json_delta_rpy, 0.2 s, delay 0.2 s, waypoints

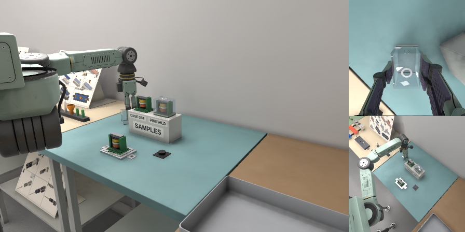R 639 442 43, 0 0 -100, -18 -98 0, 47. Base. Camera 193 -566 397, 53 78 -32, 83 -56 0

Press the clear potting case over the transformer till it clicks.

{"arm": {"position": {"x": 0.0, "y": 0.0, "z": 30.0}, "rotation": {"roll": 0.1, "pitch": 0.1, "yaw": -0.5}, "grip": 0.31}, "base": {"forward": 0.6, "left": -0.1, "turn_left": 0.0}}
